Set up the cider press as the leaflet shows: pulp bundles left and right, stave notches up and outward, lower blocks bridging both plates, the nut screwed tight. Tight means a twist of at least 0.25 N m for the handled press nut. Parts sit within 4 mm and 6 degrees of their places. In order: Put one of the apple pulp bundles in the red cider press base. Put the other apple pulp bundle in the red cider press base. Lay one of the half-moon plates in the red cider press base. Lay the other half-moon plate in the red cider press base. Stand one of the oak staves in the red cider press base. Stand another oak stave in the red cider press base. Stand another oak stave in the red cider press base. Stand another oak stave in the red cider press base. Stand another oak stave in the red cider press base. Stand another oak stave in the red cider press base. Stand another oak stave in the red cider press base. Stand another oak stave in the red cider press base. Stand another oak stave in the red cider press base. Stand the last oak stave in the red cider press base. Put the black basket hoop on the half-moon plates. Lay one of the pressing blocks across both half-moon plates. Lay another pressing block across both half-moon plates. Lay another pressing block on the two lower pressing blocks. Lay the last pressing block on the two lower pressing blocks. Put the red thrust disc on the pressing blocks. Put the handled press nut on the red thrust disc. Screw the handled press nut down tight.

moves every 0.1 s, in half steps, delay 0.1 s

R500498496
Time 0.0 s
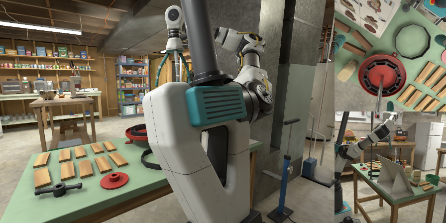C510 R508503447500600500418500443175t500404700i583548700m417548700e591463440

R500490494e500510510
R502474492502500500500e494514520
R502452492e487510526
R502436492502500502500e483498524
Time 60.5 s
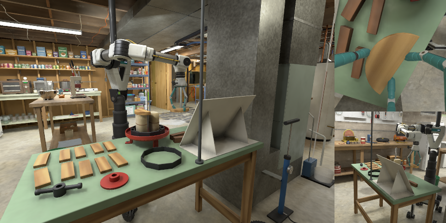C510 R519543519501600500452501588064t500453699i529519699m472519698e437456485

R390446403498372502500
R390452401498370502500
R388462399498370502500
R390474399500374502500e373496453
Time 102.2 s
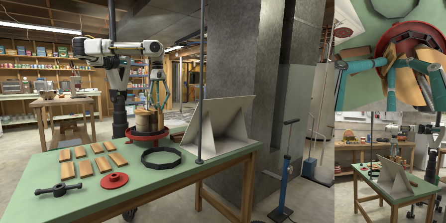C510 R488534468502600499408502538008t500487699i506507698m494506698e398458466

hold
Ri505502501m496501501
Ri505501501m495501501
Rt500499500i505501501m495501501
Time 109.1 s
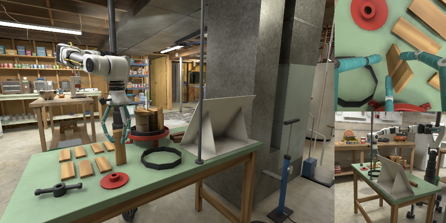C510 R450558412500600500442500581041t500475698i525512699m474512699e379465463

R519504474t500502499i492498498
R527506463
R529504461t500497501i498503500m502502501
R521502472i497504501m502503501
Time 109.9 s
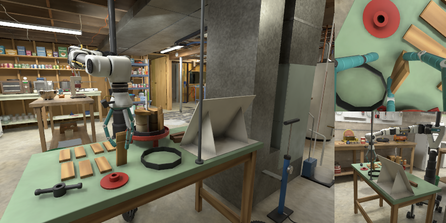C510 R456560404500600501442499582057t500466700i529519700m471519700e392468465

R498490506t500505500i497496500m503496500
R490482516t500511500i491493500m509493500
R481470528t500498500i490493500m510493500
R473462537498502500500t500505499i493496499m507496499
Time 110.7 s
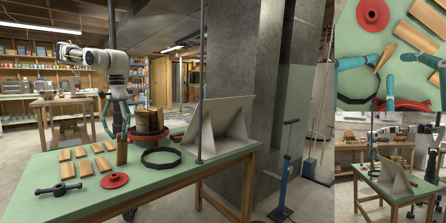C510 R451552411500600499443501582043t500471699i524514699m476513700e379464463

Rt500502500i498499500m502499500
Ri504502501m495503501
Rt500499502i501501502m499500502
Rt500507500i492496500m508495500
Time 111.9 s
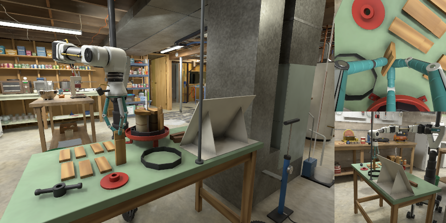C510 R449550414500600500443500582004t500488699i505505698m495505698e375462463

R500492504t500520492i480486489m520486489
R500480504
R500466504t500519493
R498456504
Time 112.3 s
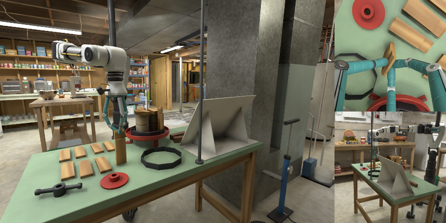C510 R449549414500600500443500582003t500489698i504505698m496505697e375462463

R498454504
R498466504
R500480504
hold
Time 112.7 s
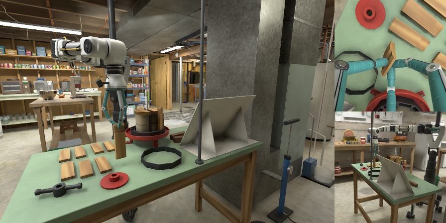C510 R449543414500600500443500582003t500489698i504505698m496505697e374460463

hold
hold
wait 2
R512488514502500498500
R527478529504502498500
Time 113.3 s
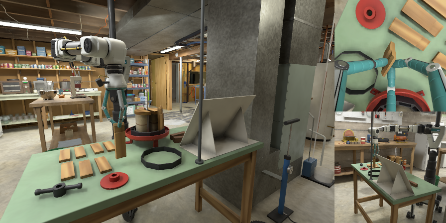C510 R449542414500600500443500582003t500489698i504505698m496505697e374460463

R557462551506502496500
R580448570510504496500
R602438586512504496500
R608434595514506496500
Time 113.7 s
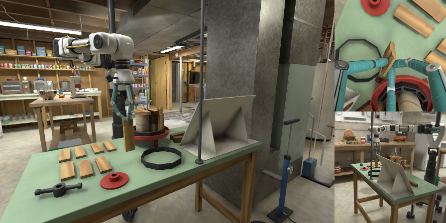C510 R459537422502600504444498583003t500489698i504505698m496505697e378459463

R610434599514506496500
R604438598512506496500e570482510
R584450596510504496500
R556466589508504498500
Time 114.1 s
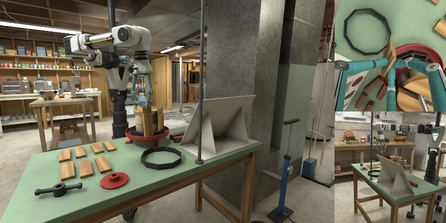C510 R477527438504599511447493584003t500489698i504505698m496505697e389457464

R520484580506502498500
R494498570
R481506554
R481506538
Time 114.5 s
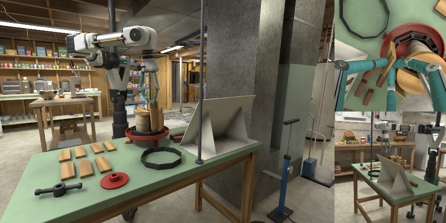C510 R481524451505599514448491585003t500489698i504505698m496505697e392455464

R487504522
R494500512
hold
hold
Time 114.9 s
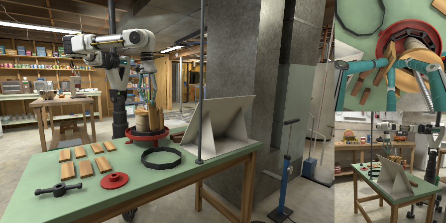C510 R479525454505599514448491585003t500489698i504505698m496505697e388456464

hold
R498502504
R498506502502500498500
R498510502
R500510502
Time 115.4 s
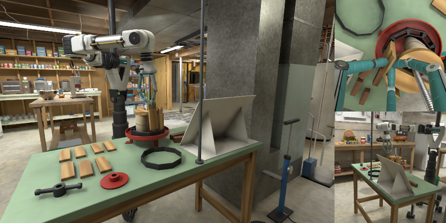C510 R479526454505599515448490585003t500489698i504505698m496505697e388456464

R502506500
R504502498
R502502498
R500504500i480485489
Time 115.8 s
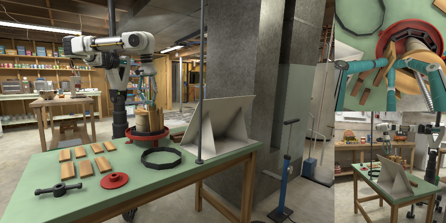C510 R479528454506599515448490585003t500489698i504505698m496505697e388457464

R490504502496500498500
R484502504494500498500
R486502512490500498500
R493504522486500502500
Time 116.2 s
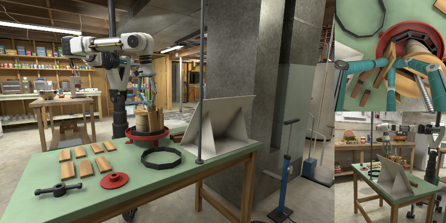C510 R478529453507599513448492585003t500489698i504505698m496505697e386457464

R507510532480500506500
R515514538478500507500
R517514536482500508500
R513514528486500506500
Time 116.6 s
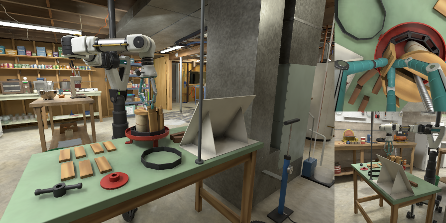C510 R479531457504600503448500585003t500489698i504505698m496505697e387457464

R508510518
hold
hold
hold
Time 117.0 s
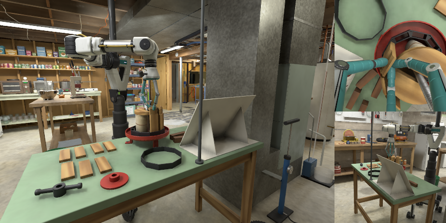C510 R480533460502600498448503585003t500489698i504505698m496505697e390457464

R498500502
R498504502t500514495i485488492m515489493
R498504502t500505499i495496498m505496498
Rt500499500i501500500m499500500
R500498504t500499500i501501500m499501500
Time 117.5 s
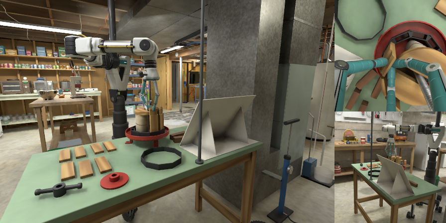C510 R480534459502600498448502585004t500488699i504505698m495505698e390457464

Rt500499500i501501500m499501500
Rt500499500i502501500m498501500
Rt500497499i503501499m498501499
Ri502501500m498501500
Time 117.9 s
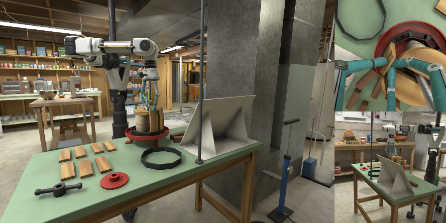C510 R480534460502600498448503585009t500486699i506506698m493506698e390457464

Rt500499500i505502501m495502501
Rt500500501i505501502m495501502
Rt500500501i505501501m495501501
Rt500499501i503500501m497500501
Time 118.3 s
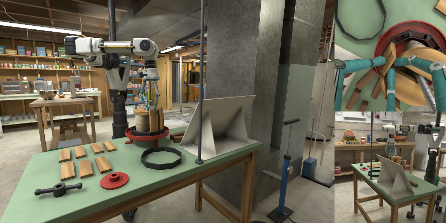C510 R480534460502600498448502585016t500484699i511508699m489508699e390457464

hold
R500488502i501500500m499500500
R500478498t500498500i503501500m497501500
R500460486t500493500i507504500m493504500
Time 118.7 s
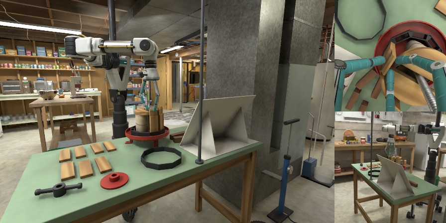C510 R480534459502600498448502585021t500483700i514508699m486508699e390457464

R497450472498500500500t500498500i502501500m498501500
R475452453494500500500t500495500i505503500m495503500
R449466439492500498500t500491500i508505500m492505500
R418494430490500498500t500487500i511507500m489507500e416498494
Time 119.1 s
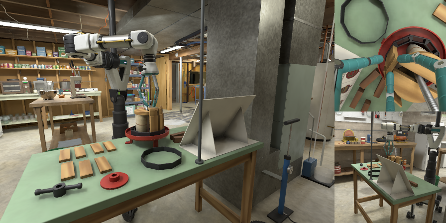C510 R479527454502600497448504585034t500477700i520512700m480511699e389455464

R398524428488498496500i508505500m492505500e396506496
R388550429486498496500
R388568433486498496500
R389580435486500498500
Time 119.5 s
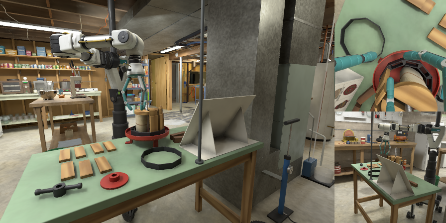C510 R463531441505599490447511584056t500465700i530517700m470517699e374455463

R393588437486500498500
R397594442484500496500
R401600446484498496500
R407606452484500496500
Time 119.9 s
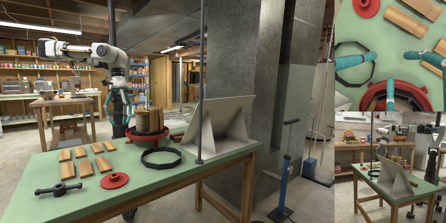C510 R445546430507598482447519583056t500465700i530518700m470518699e357459465

R415612456486500496500
R425612462488500496500
R435606468488498496500
R452584479
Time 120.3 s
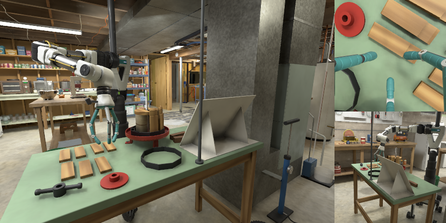C510 R432565421509596475448526581056t500465700i530518700m470518699e347462468

R468558489494500498500
R484530496
R494512502498500500500
hold
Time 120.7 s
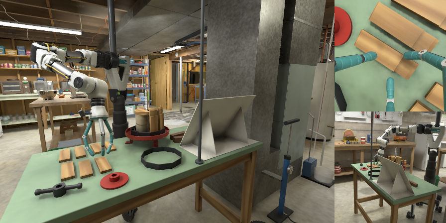C510 R427575418510595472448529580056t500465700i530518700m470518699e345463468

R500498504
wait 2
R502508500
R502520496
R504530492
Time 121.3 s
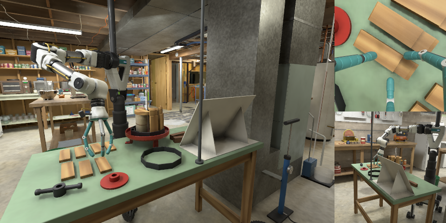C510 R427576418510595472447529580056t500465700i530518700m470518699e346464468

R504530492
R502522496
R500510500t500503500i497498500m502498500
Rt500505500i496497500m504497500
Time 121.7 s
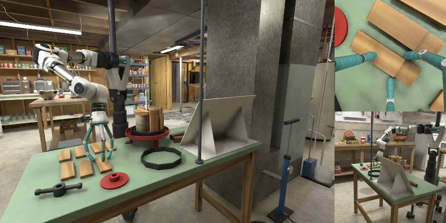C510 R427581417510596472447529580056t500465700i530518700m470518699e349465467

Rt500506500i495497500
Rt500504500i496498500m504498500
Rt500503499i495497499m504498499
Rt500504498i493496498m507497498
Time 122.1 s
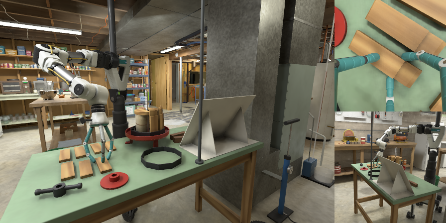C510 R427581417510595472447529580047t500472700i526515700m473515699e349466467

R500494504500500498500t500506499i491495498m509496498
R494476508502500494500
R490454512504500490500t500502500
R486422514504498488500t500495501i498502500m502502501
